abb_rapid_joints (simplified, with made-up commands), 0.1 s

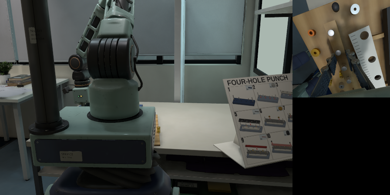R joints 2 46 38 120 -53 37 -17, 384 191 39, -1 -5 -100, 100 3 -1, 30. Torso joints 391. Base. Camera -647 -140 439, 97 8 -25, 8 -100 -2
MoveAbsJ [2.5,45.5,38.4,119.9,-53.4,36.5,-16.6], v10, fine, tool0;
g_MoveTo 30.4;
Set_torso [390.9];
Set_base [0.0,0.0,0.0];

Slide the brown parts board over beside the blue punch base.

MoveAbsJ [1.3,46.1,38.5,118.1,-52.2,36.4,-14.5], v100, fine, tool0;
g_MoveTo 0.1;
